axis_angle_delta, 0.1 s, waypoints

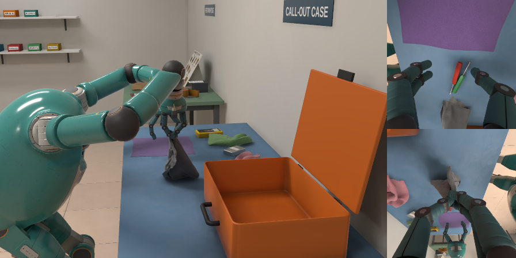R 477 -167 1002, 0 29 -96, -100 0 0, 0, tips 0 -3 146, 12 1 147, -12 6 148. L 470 153 904, 0 -1 -100, 100 1 0, 74, tips 0 46 145, 12 -45 147, -12 -45 147. Base. Camera 346 -1591 1419, 13 95 -27, 99 -14 -1

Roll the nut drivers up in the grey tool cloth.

right position: -0.3 -1.1 0.0; rotation: -1.00 0.07 0.01 1.0; gripper: 0.0; thumb: 0.0 1.4 -0.7; index: 0.0 -1.1 -0.5; middle: 0.0 -1.3 -0.6
left position: 0.1 -0.1 0.0; rotation: 0.11 0.30 -0.95 0.5; gripper: 7.4; thumb: 0.0 0.0 0.0; index: 0.0 0.0 0.0; middle: 0.0 0.0 0.0
base: 0.0 0.0 0.0
